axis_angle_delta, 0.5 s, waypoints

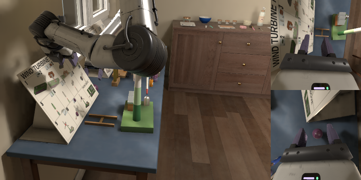R 269 -175 78, 1 64 -77, 100 0 0, 62. L 240 192 294, -6 -64 -77, -100 9 0, 38. Base. Camera -99 995 581, 11 -90 -43, -99 -13 3

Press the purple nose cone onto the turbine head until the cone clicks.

right position: -0.1 0.0 -2.8; rotation: 0.40 0.49 0.78 0.7
left position: 0.0 0.0 0.0
